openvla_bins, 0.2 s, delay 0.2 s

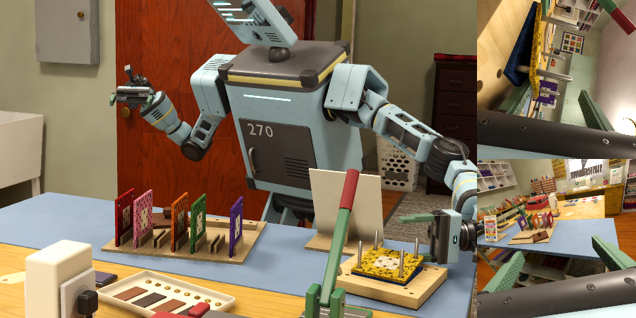R -360 -186 2276, 3 36 -93, -100 -3 -4, 110. L 358 173 1481, -98 3 -20, 1 -98 -20, 75. Base. Camera 548, 2 -98 -20

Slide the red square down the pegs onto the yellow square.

128 128 128 128 128 128 255 117 105 127 123 139 119 87 128 128 128
